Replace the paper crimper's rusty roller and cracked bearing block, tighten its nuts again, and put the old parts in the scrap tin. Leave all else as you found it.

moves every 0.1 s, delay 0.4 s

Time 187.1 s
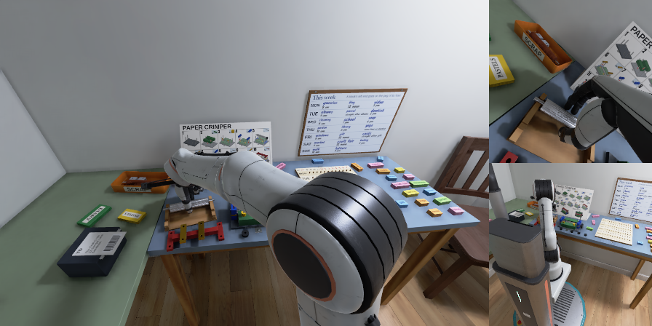C533 R445633387500600500471500596036t522538676i533596678m509596677r486557592l470556583e522537281

Rt500505500i500494500m500495500
Rt500505500i500495500m500495500
Rt500501500i500494500m500495500
Rt500507498i499496499m500497499r500500499
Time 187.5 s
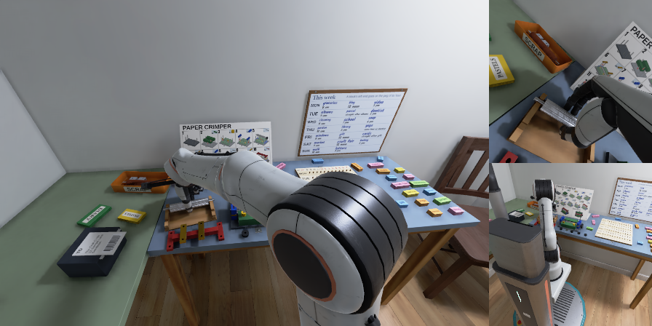C533 R445633387500600500470500595032t522540677i534593678m509593678r486557594l470556585e522537281

Rt502521493i498490496m500491495r500500496l501500497
Rt503535488i497485494m499486493
Rt504537487i498483494m499484493r500500496l501501496
Rt504536487i498482494r500500496l501501496
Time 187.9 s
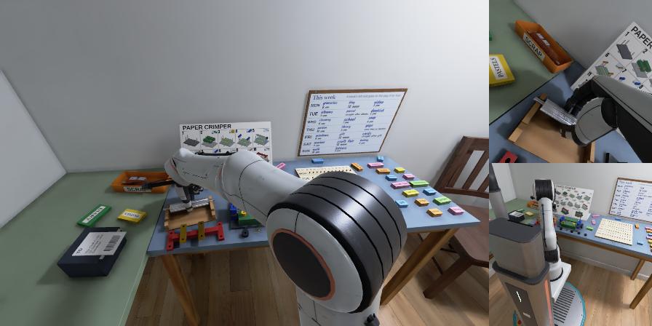C533 R445633387500600500470500595027t521540677i534588679m509589679r486557594l470556585e522537281

Rr500500496
Rm499483493r500501496l500501497
Rr500501496l500501497
hold
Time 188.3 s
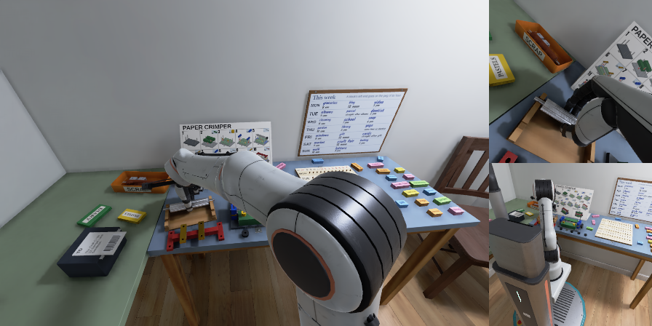C533 R445633387500600500470500595023t521543676i534588678m509588677r486557589l470556581e522537281

Rr499501496l500501497
R501497499
R501489499r499501497l500501497
R501479499r500502498
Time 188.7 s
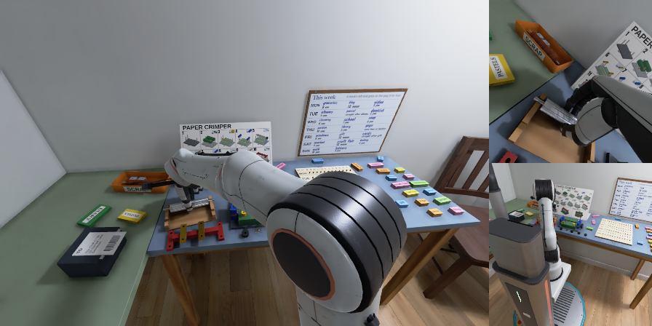C533 R445633387500600500470500595023t521543676i534588678m509588678r486558584l470558576e522537281

R501468499
R501461499
R501452499500501500500
R503450499500502500500
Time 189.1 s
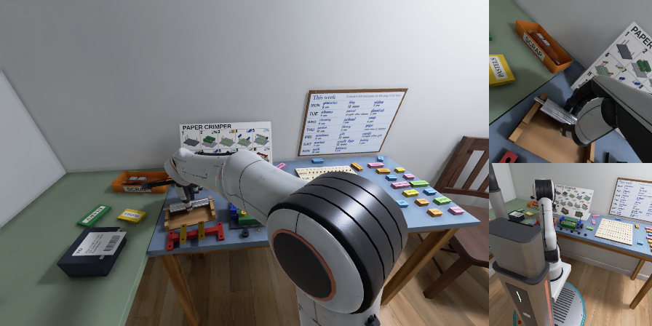C533 R445630387500600500470500595023t521543676i534588678m509588678r486559580l469559573e523536280

R518459498500503499500
R535470497500503500500
R546485495500503500500
R552494495500503500500
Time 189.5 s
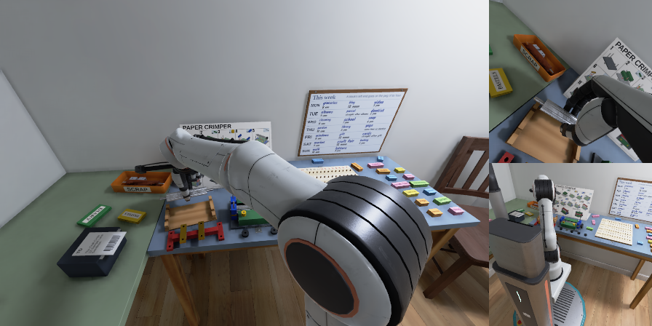C533 R445613387500600500472499596023t521543676i534588678m509588678r486560580l469559572e525535277

R553498495499504500500
R554498495499504499500
R554498495500503499500
R554499495500503499500
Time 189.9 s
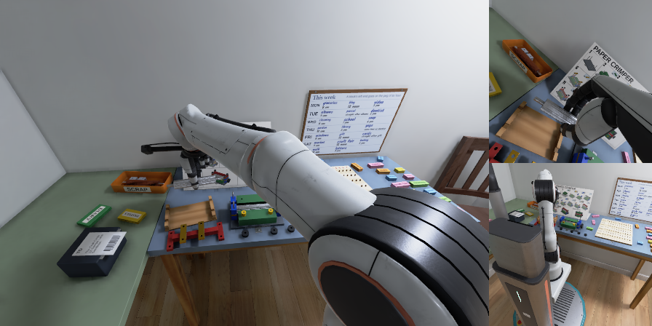C533 R464603385499600501477499597023t521543676i534588678m509588678r486560580l469559572e534534267

R555499495500504499500
R554500495500504499500
R550505495500504499500
R543513496499503499500
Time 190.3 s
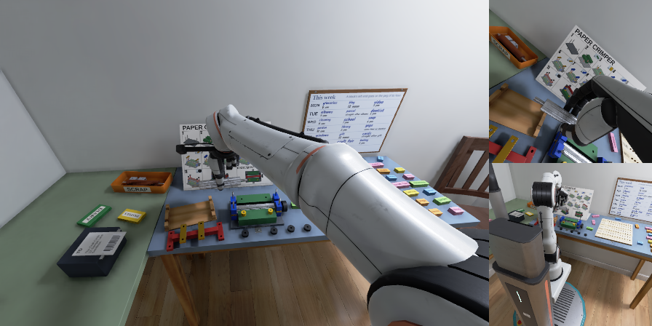C533 R484602383499600501481499598023t521543676i534588678m508588678r486560580l469559572e539534256

R526523498499503498500
R510529500
R501526500500501499500
R500518500
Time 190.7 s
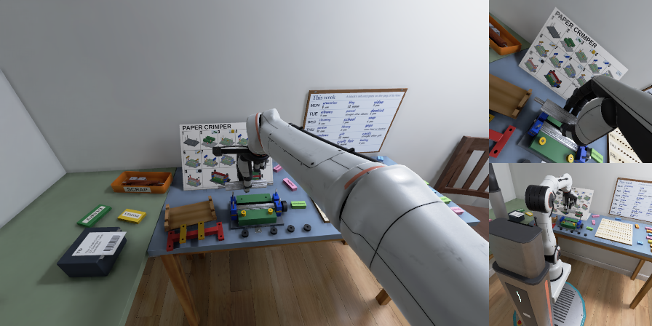C533 R509606381499600500487499599023t521543676i534588678m508588678r486560580l469559572e539535248

R500508500
hold
hold
R501499499
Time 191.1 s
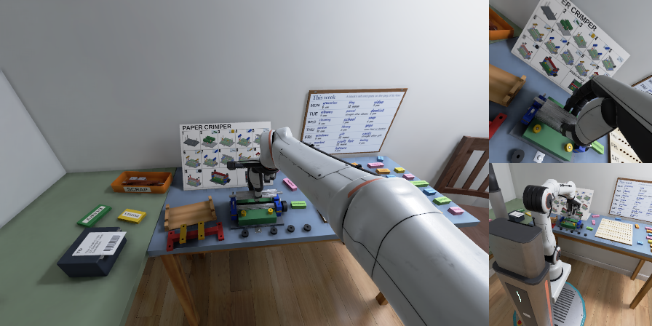C533 R511616381499600500489500599023t521543676i534588678m508588678r486560580l469559572e539535249

hold
hold
hold
hold
hold
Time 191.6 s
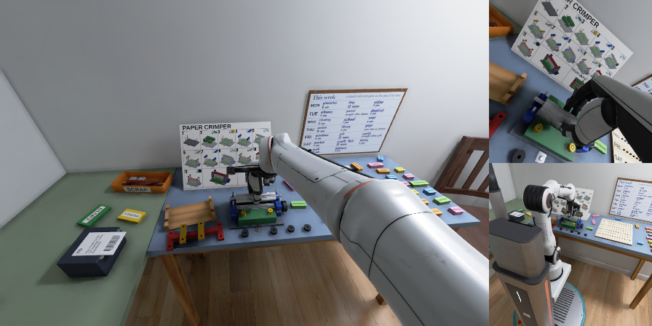C533 R511617381500600500489500599023t521543676i534588678m508588678r486560580l469559572e539535249

R500499500
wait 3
R500499500
R500501501500501500500
R500503501
R501503500
R501502500
R500501500
R500502499
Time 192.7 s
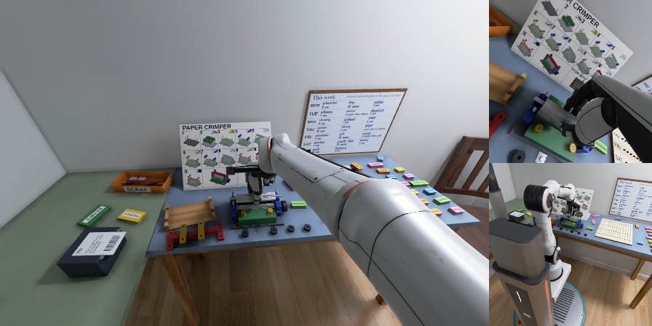C533 R511618382500600500490500599023t521543676i534588678m508588678r486560580l469559572e539535250

R501502499
R501501500
R500502500
R500503499
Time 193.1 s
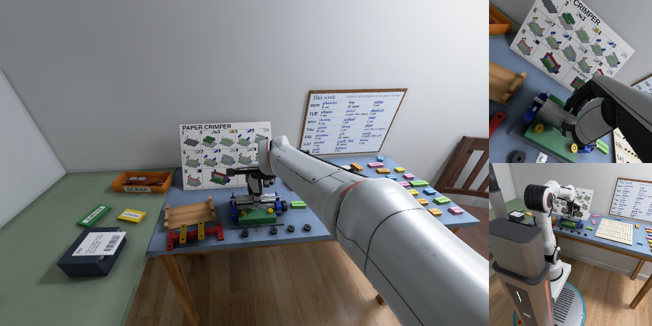C533 R511620382500600500490500599023t521543676i534588678m508588678r486560580l469559572e539535250

R501504499
R501504500
R500503500
R500502500
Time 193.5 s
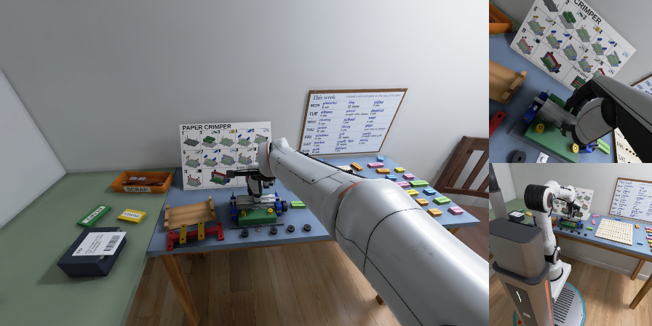C533 R511621382500600500490500599023t521543676i534588678m508588678r486560580l469559572e539535251

R501503499
R501503499
R501502500
R500502500
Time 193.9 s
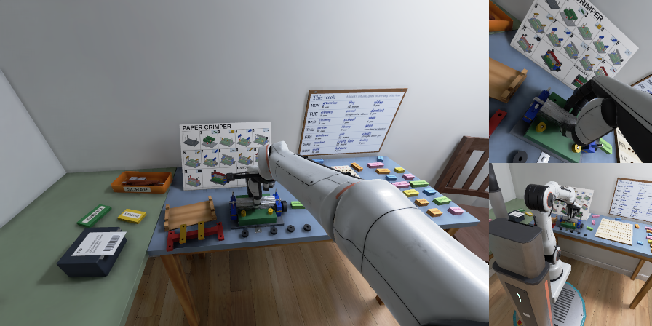C533 R511623382500600500490500599023t521543676i534588678m508588678r486560580l469559572e539534251

R500504500
R500499500
hold
hold
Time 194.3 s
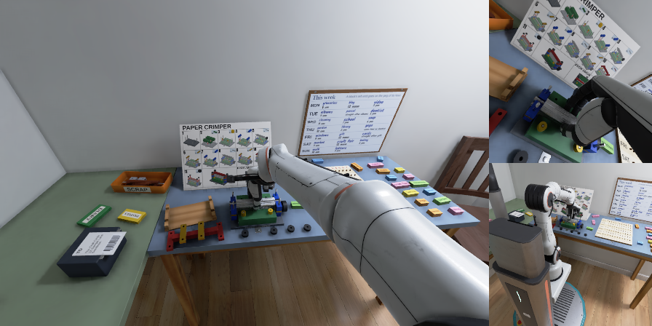C533 R511625382500600500490500599023t521543676i534588678m508588678r486560580l469559572e539534251

hold
hold
hold
R501499499t504535487i497483494m500485493r499501499
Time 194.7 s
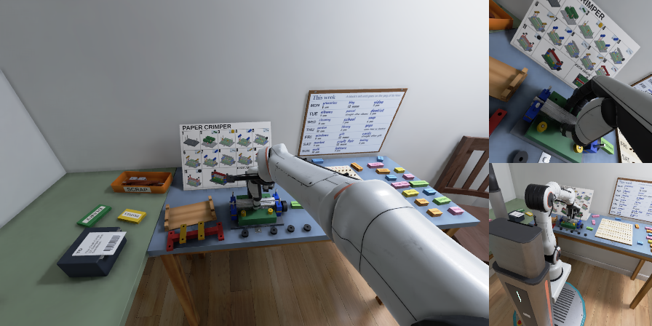C533 R511625382500600500490500599023t522543676i534588678m509588678r486560579l469559572e539534251

R501498499t502517495i498492498m500492497r500501500
R500497499t500499500i501500500m499500500r500499500
R500497500i500501500m499501500r500499500
R501496500t500499500i500501500m500501500
R501496500t500499500i500502500m500502500
R500496500t500498500i500503500m500503500
R500495499t500492500i500509500m500509500r500499506l500499502
R501491499t500488500i500513500m500513500r500499505l501497508
R501484500t500485500i500516500m500516500r500498510l501498505
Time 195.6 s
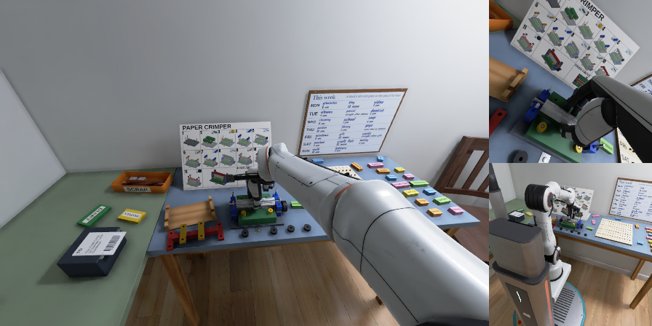C533 R511624382500600500490500599028t521540677i534590678m509590678r486559580l469559572e539535251

R500478499t500484500i500517500m500517500r500499507l501497505
R497470498500499500500t500485500i500515500m500515500r500499506l501498504
R492466496500498500500
R477474489500498500500r500500503l501500503
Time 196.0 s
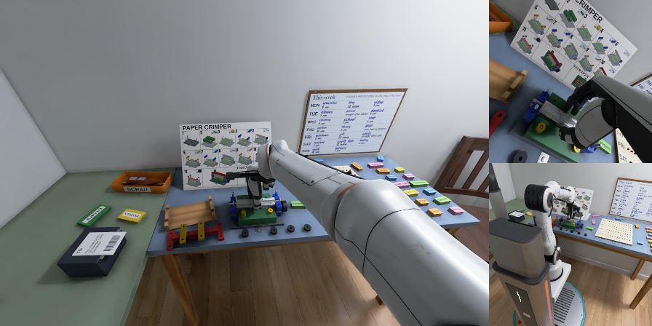C533 R511620382500600500490500599050t521531677i534601678m508602678r486558585l469557577e539535250

R463486482499498500500t500499500
R456495479499498500500l500501502
R454499478500497500500
R454500477
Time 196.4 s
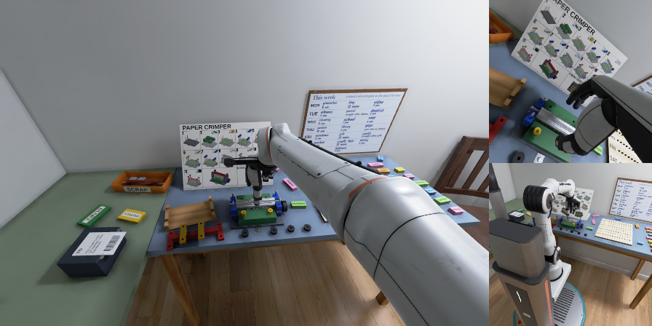C533 R508608380500600501488499599083t521514677i534619678m508619678r486557592l470554582e540535247

R454500477499498501500
R454500478499497501500
R453500478499497501500
R454500478499497501500
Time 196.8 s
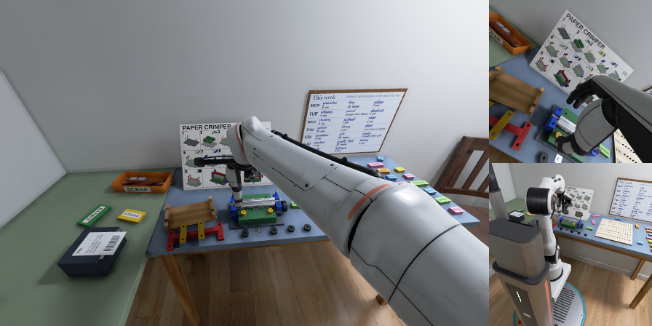C533 R488605371501600501485499599084t521514677i534619678m508619678r486557594l470555584e545536247

R453502478499497501500
R456505479499498501500
R460512480499498501500
R474524487499497501500
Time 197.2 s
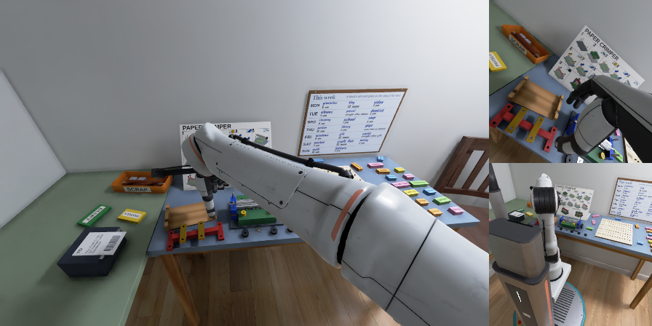C533 R468605361501600501482499598084t521514677i534619678m508619678r486557594l470555584e546535253

R489533495
R498531499
R501524499
R502512500
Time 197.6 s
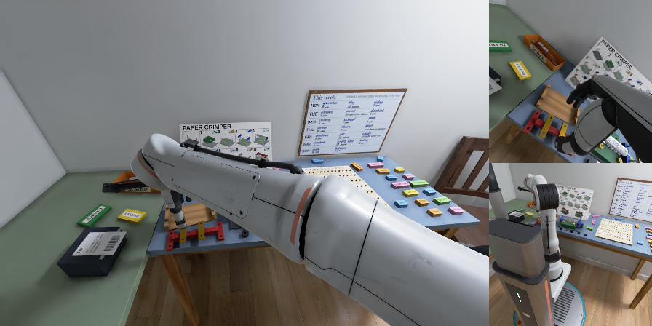C533 R449611352501600501478500598084t521514677i534619678m508619678r486557594l470555584e542534259

R502504500
hold
hold
hold
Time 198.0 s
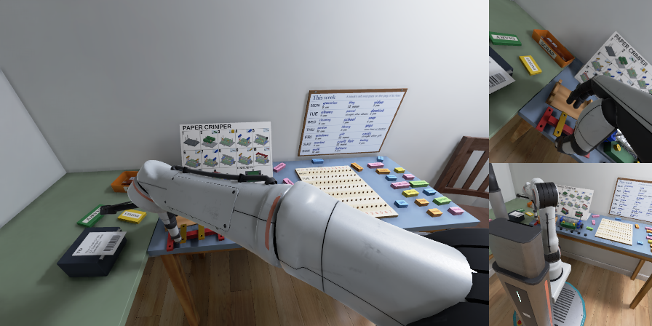C533 R448621352501600500477500597084t521514677i534619678m508619678r486557594l470555584e540534260

hold
R502510502
R503521503
R503523503
R502516501
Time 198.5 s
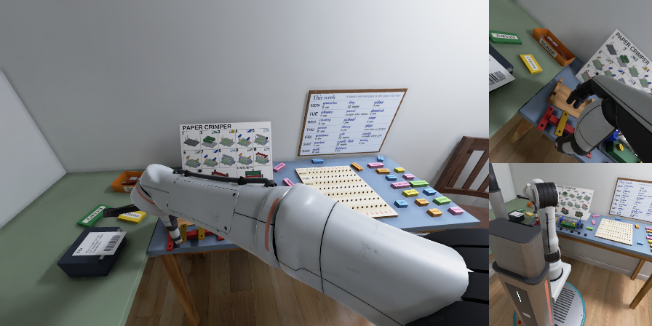C533 R448622352500600500477500597084t521514677i534619678m508619678r486557594l470555584e541534260

R502508500501500501500
hold
R501499500
hold
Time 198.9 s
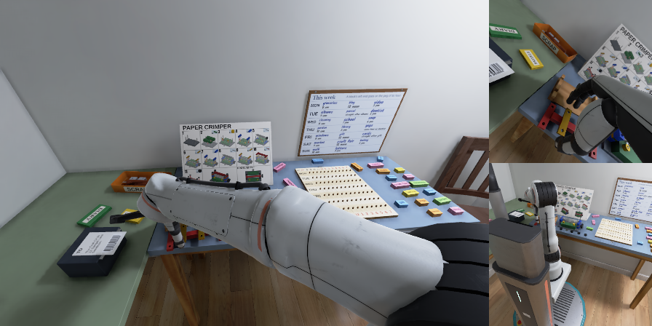C533 R448630353500600500477500597084t521514677i534619678m508619678r486557594l470555584e538534262

Rt500502500i500498500m501497500
R501500500t500505500i500495500m501495500
R501501500499500499500m500495500
Rt500504500i500495500m500495500
R500500500t500504500i500495500m500495500
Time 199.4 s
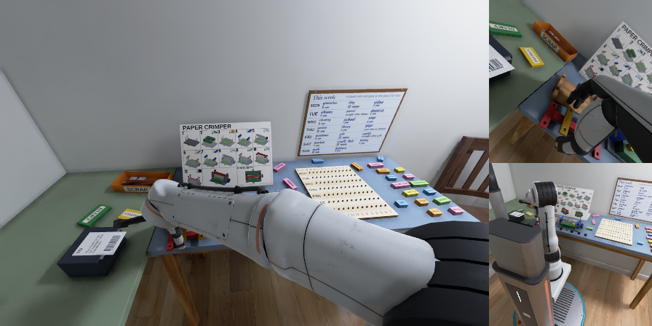C533 R448631353499600500477499597084t521514677i534619678m508619678r486557594l470555584e539534262

Rt500504500i500495500m500495500
Rt500504500i500495500m500495500
Rt500499500i500499500m500499500
Rt500505499i499498499m500498499r500500499l500500499
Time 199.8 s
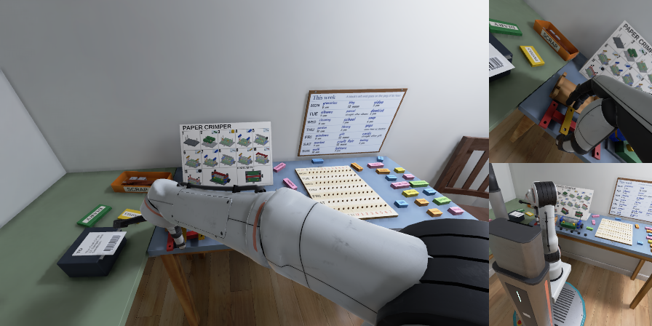C533 R448632353501600500477501597071t521519677i534612678m509612678r486557594l470555584e538534262

Rt501511499i499496499m500496499r500500496l501501497
Rt501514498i499494499m500494498l501501496
Rr500500496l501501496
Rt500513499i499493500m500493499r500500496l501501496
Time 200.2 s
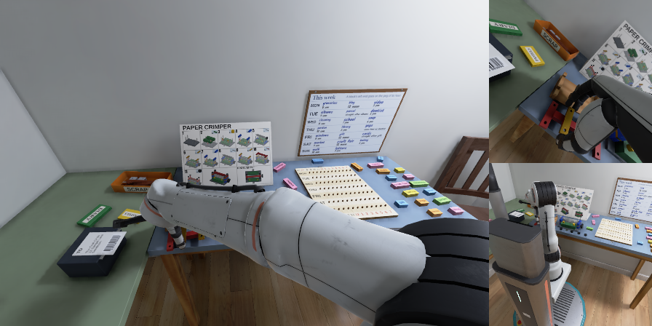C533 R448632353501600500477501597068t521520677i534609678m509610678r486557593l470555584e538534262

R501497500r500500496
R501490500r500501496l500501497
R501482499r500501496l500501497
R501473499
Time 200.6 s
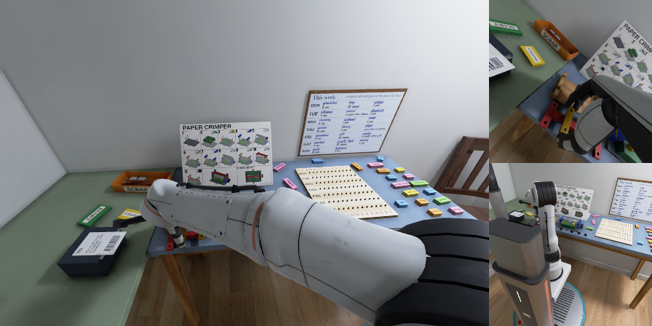C533 R448632353501600500477501597067t522521676i534609678m509610678r486557588l470557579e538534262

R501466499r499501496l500501497
R502458500
R505455503500501500500
R518467512500502500500r500502498l500501499
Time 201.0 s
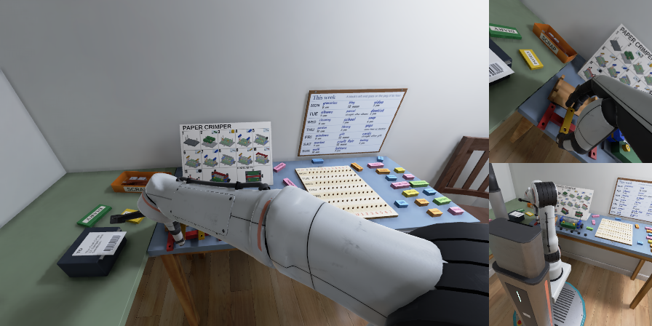C533 R448625353500600500477500597067t521521677i534609678m509609678r486558584l470558575e540534261

R533479521500503500500
R541491525499503500500
R543497527500503500500i500494499r499502499
R544500528501504500500
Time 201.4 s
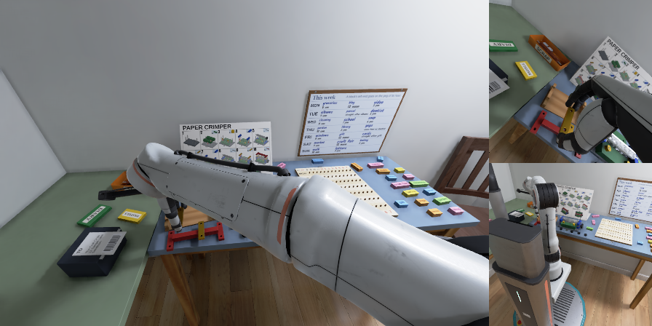C533 R454607356500600500479500598067t521521677i534609678m509609678r486559580l469560573e543534258

R543499527501504499500
R542499526501504499500
R540500525501503499500
R533504521501503499500
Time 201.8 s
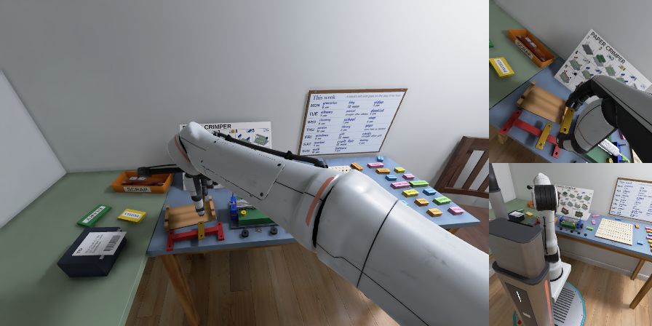C533 R470606367499600499484501599067t521521677i534609678m509609678r485561579l469560572e544534254

R525509516
R514513508
R505514502
R500508500
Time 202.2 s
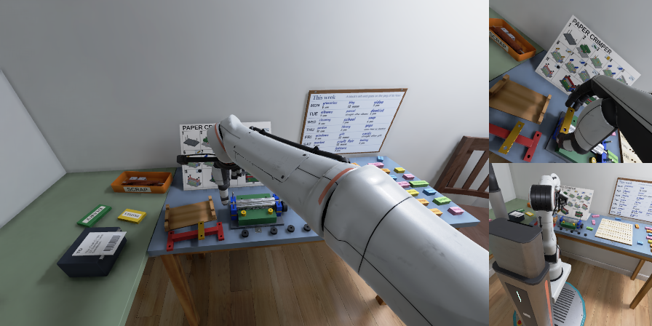C533 R486606377500600499488501599066t521521677i534608678m509610678r485561579l469560572e541534253

R500502500500501500500
hold
hold
R500499499
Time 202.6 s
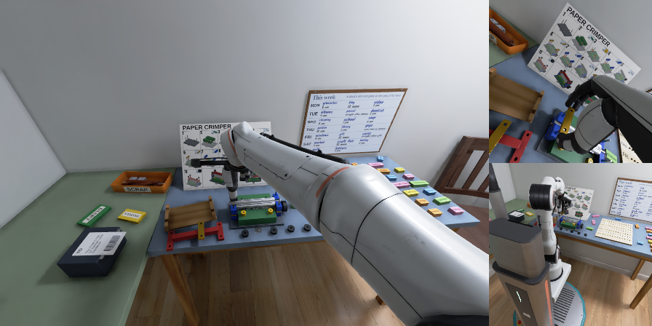C533 R490612380500600500489500599066t521521677i534608678m509610678r485561579l469560572e541534254

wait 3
R501500500500499500500
R501502500501498501500
R501503501
R502503501500499501500
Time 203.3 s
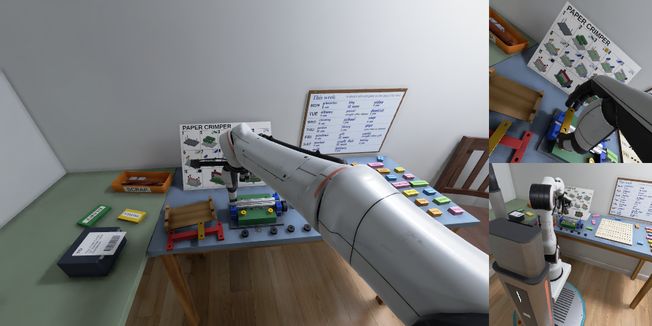C533 R490612380500600500490501599066t521521677i534608678m509610678r485561579l469560572e541534254

R501503501
R499501500
R499500499
R500500498
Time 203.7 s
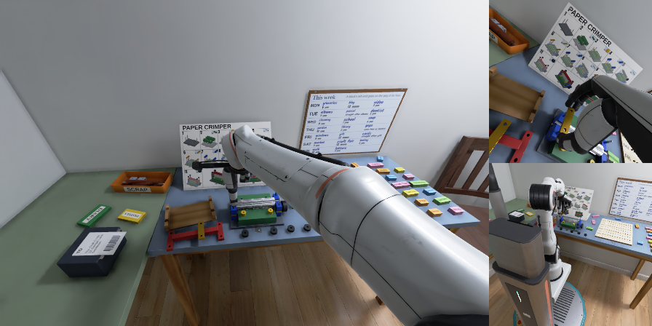C533 R490613380499600500487500599066t521521677i534608678m509610678r485561579l469560572e540534254

R501500498
R502499499
R503500500
R502500501
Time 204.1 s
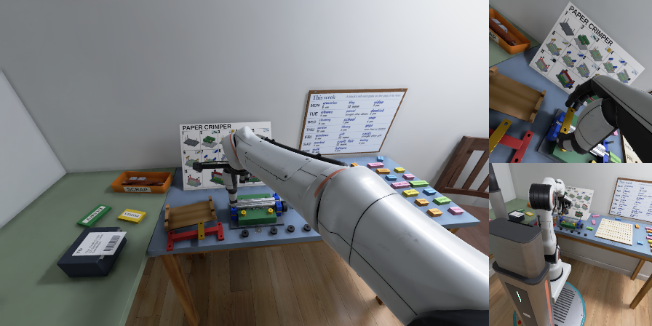C533 R489614380499600500487500599066t521521677i534608678m509610678r485561579l469560572e540534254

hold
R500500500
hold
hold
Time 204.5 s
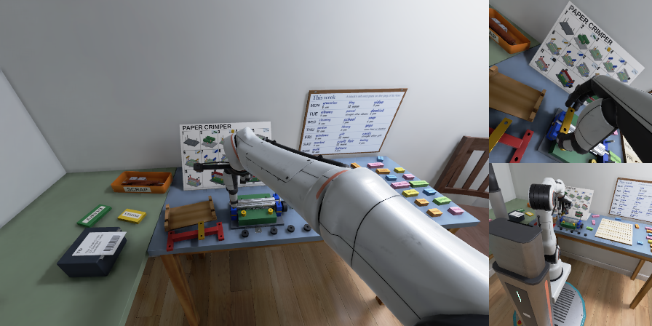C533 R490614380499600500487500599066t521521677i534608678m509610678r485561579l469560572e540534254

hold
R500500499
R500502499
R500503499
R501504500
R501503500
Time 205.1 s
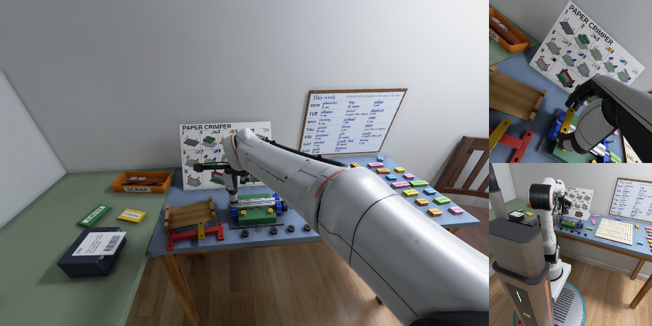C533 R490614380499600500487500599066t521521677i534608678m509610678r485561579l469560572e540534254

R501502500
R501501500
R500501500
hold
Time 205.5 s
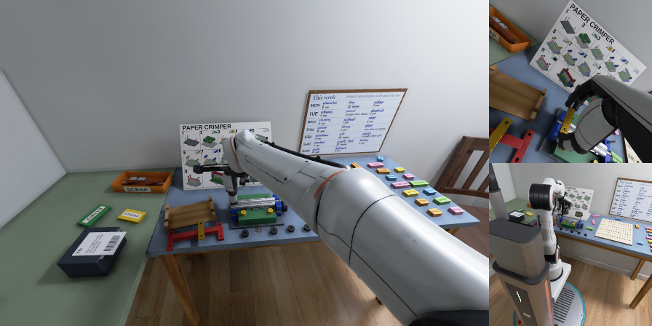C533 R490616380499600500487500599066t521521677i534608678m509610678r485561579l469560572e540534254

R500500498
hold
R501499499
R502501500
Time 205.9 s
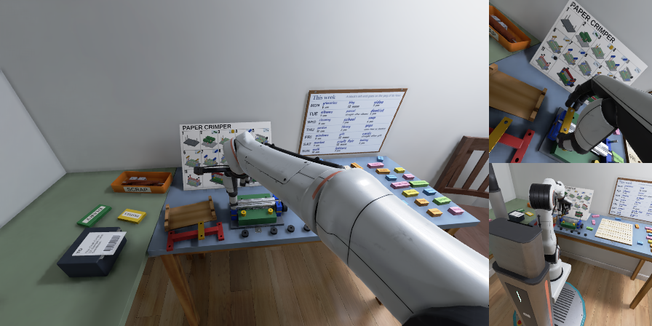C533 R489617380499600500487500599066t521521677i534608678m509610678r485561579l469560572e540534255

R501503500
R500504500
R500504500
R501504500
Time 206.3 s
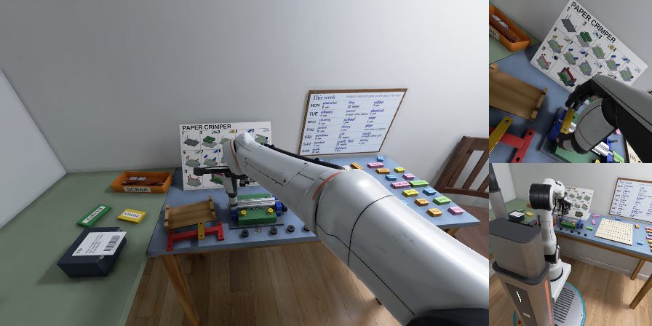C533 R490617380499600500487500599066t521521677i534608678m509610678r485561579l469560572e540534254

R501505500
R501505499
R501504499
R500503500
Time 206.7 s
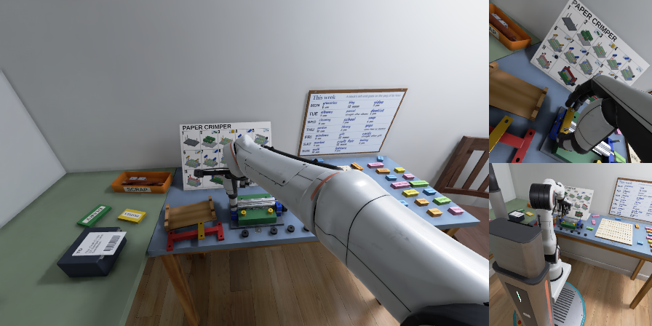C533 R490619380499600500487500599066t521521677i534608678m509610678r485561579l469560572e540534255

R500503500
R501502500
R501503499
hold
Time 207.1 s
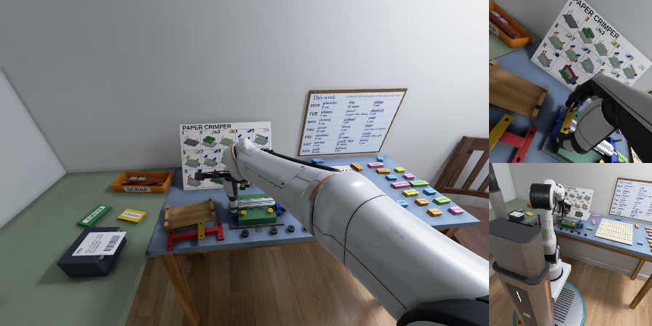C533 R490621380499600500487500599066t521521677i534608678m509610678r485561579l469560572e540534255

hold
R501499500
hold
hold
